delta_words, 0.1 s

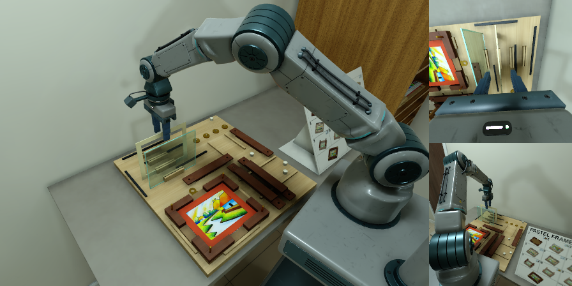R -148 553 722, -1 100 1, -66 -1 75, 45. Base. Camera 731, 3 63 77, 100 -4 0

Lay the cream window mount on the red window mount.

R right 0 close 40
